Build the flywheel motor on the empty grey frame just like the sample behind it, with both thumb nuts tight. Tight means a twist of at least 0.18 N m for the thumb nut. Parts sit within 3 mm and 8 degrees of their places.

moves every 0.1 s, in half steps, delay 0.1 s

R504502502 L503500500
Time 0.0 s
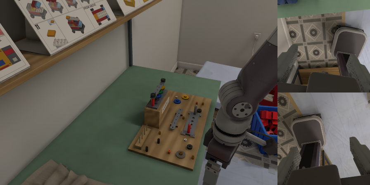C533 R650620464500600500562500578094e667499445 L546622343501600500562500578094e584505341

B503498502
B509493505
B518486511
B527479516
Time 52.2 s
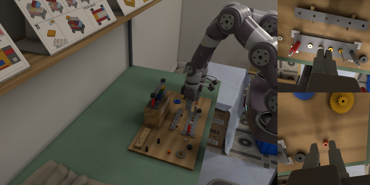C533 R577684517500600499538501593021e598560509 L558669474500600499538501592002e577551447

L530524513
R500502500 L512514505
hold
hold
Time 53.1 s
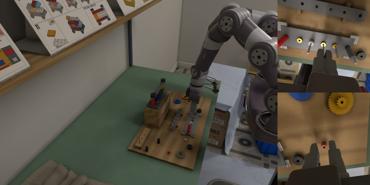C533 R577685518500600500538500593021e597562510 L563674476500600500538500592002e580554452

L500512500
L502514499
L502512499
hold
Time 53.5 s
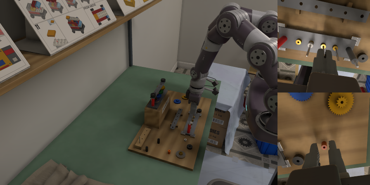C533 R577685518500600500538500593021e597562510 L563676476500600500538500592002e579556453

hold
hold
R502510499
R502518499 L502502499
R502522499 L502510499
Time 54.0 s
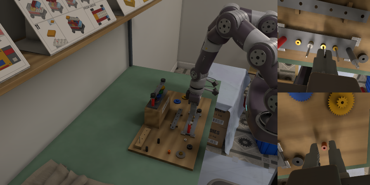C533 R577686518500600500538500593021e597562510 L563677476500600500538500592002e579556453

R502520499 L502516499
R502514499 L500514500
R502510499 L500508500
L502506499
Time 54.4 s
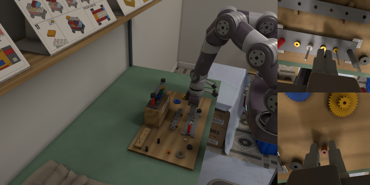C533 R577689518500600500538500593021e595565510 L563679476500600500538500592002e578558454

hold
hold
R500500500500500500479 L502504499500500500511
hold
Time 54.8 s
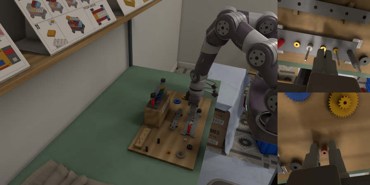C533 R578690518500600500538500593018e595566510 L563679476500600500538500592002e578558454

hold
R502502499
R502498496 L502496499
R502480490 L500478497
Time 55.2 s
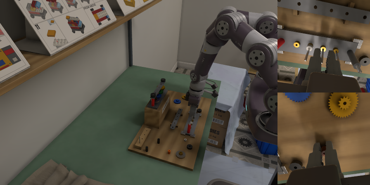C533 R577690518500600500538500593010e595566511 L563679476500600500538500592013e578558454

R501458483 L495460494
R500438460 L467456478
R496430437 L438464459
R486432420 L417474448
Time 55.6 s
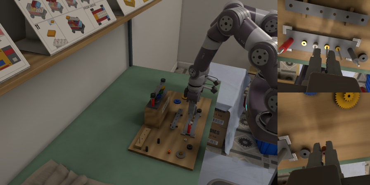C533 R577679512499600500538500593010e598558506 L558671473500600500538500592013e578553450

R476442409 L410484446
R468454406 L410492443
R460464405 L410496443
R454480408 L407498443
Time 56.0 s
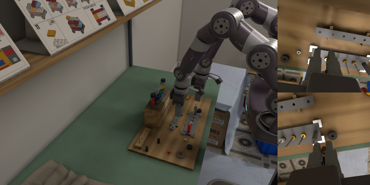C533 R572668494500600501538499593010e602549492 L540668462501600500538499592013e569552440

R455496415 L407500443
R465514438 L407504443
R480526465 L409506444
R492522485 L410508443
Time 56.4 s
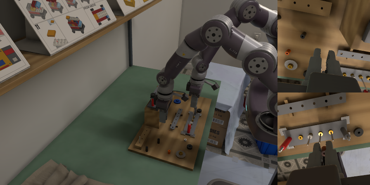C533 R563668479500600501538499593010e599550483 L520668450501600500538499592013e559556432

R499510496 L410510443
L414512445
L423516451
L442518463
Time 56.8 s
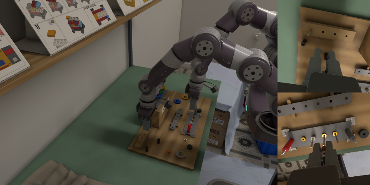C533 R562669478500600500538500593010e598553482 L502670439501600500538499592013e550564424

L462520475
L481514487
hold
hold
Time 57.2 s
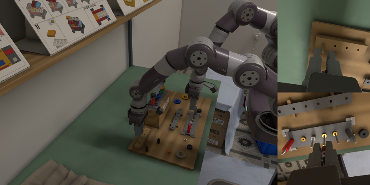C533 R562669478500600500538500593010e598553482 L494673434501600500538500592013e545570421

hold
hold
R504512499
R506522498
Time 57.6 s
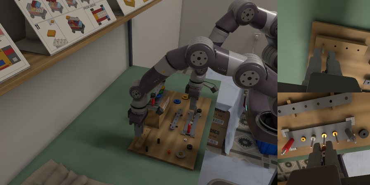C533 R562670478500600500538500593010e598553482 L495673435500600500538500592013e545570421

R504522499
R503516500
R503512500
R503512500
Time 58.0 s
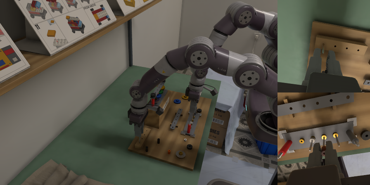C533 R563673478500600500538500593010e596555481 L495673435500600500538500592013e545570421

hold
R503508500
hold
hold
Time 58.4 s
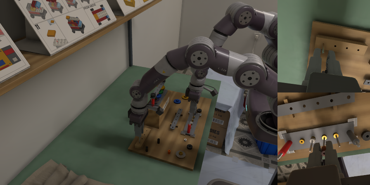C533 R563674478500600500538500593010e596555481 L495673434500600500538500592013e545570421

R503504500
R503498500
hold
R503500500
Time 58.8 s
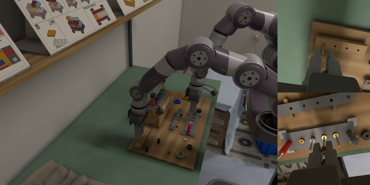C533 R563673478500600500538500593010e596555481 L495673435500600500538500592013e545570421

R503506500
R501510502
R501508502
hold
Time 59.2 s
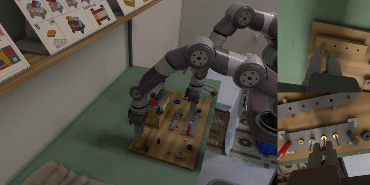C533 R563675478500600500538500593010e595556481 L495673435500600500538500592013e545570421

hold
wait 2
R502522499 L500510500
R502544499 L500520500
R500554500 L500532500
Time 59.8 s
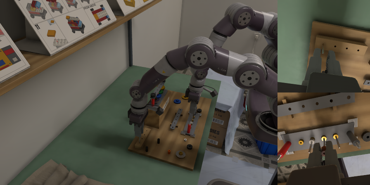C533 R563676478500600500538500593010e594557481 L495673435500600500538500592013e545571421

R502548499 L500534500
R502532499 L503526500
R503516500 L503512500
hold
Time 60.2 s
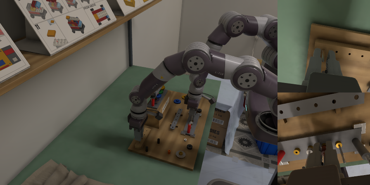C533 R563685478500600500538500593010e590564480 L494680435501600500538500592013e543575421

hold
L500502500
R503502500500500500510 L500502500500500500487
R502502499500500500507
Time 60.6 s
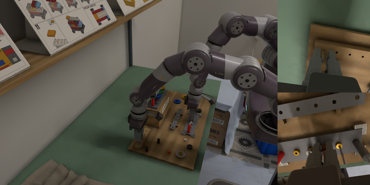C533 R563686478500600500538500593010e590565480 L494680435500600500538500592013e543576421

R500502500
hold
R503498500 L503496500
R503480500 L503476500
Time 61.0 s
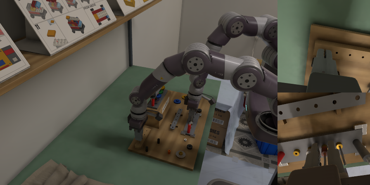C533 R563686478500600500538500593017e590565480 L494680435500600500538500592002e543576421

R501456502 L508458503
R499434511 L539452517
R495426528500502500507 L574460533
R488450559 L595470542
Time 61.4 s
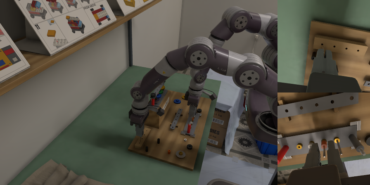C533 R563677478500600500537500593017e594558482 L497673436500600500538500592002e546569422

R477486586502500499500 L600478545
R475516599 L600484545
R473530600 L600488545
R475536599 L603492545
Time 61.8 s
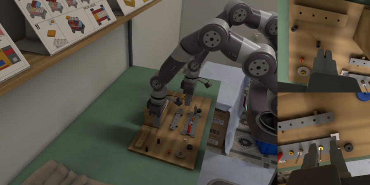C533 R558672494500600500538500592024e594556491 L517667445499600500538500592002e557556428

R476540598 L603496545
R477542592 L603500545
R480542584 L603504545
R484534564 L598514542
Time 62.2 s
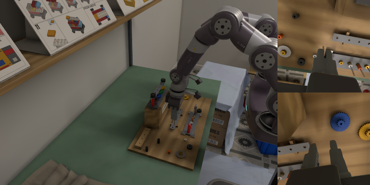C533 R553680514501600500538500592024e590565504 L538666455499600499538501592002e568550434

R491526545 L588524537
R494514524 L563532527
L536534514
L517524504
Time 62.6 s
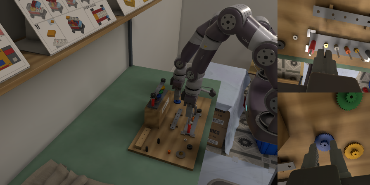C533 R551685524501600500538500592024e588571510 L554669462499600499538501592002e576550442

R502502499 L506510500
hold
hold
L502508499
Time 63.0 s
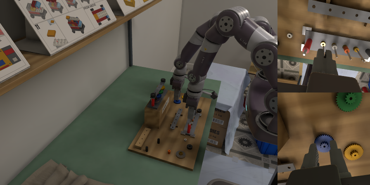C533 R550685524500600500538500592024e588571510 L557673463500600500538500592002e575552444

L503512497
L503512497
L503512500500500503500
L502512499
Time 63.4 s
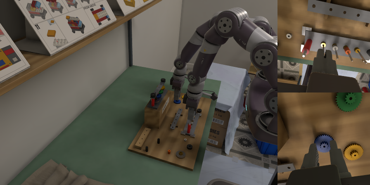C533 R550685524500600500538500592024e588571510 L557674463500600500538500592002e575553445

L502512499
L500508500
hold
hold
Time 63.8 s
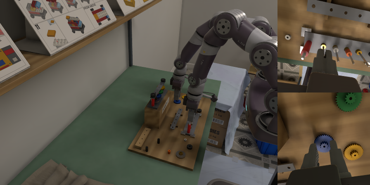C533 R550685524500600500538500592024e588571510 L557677463499600499538501592002e574554446

hold
hold
L502510499
L502516499
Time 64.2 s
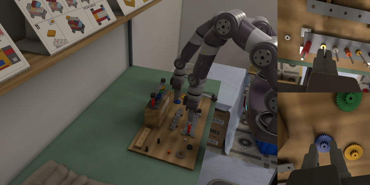C533 R550685524500600500538500592024e588571510 L557676463499600499538501592002e574554446

L502516499
L502510499500500500511
hold
hold
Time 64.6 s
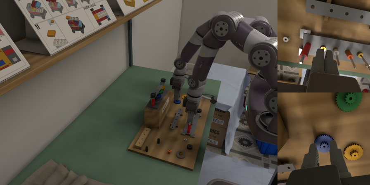C533 R550685524500600500538500592024e588571510 L557679463499600499538501592013e573556447

hold
L502498499
L502482499
L502462496
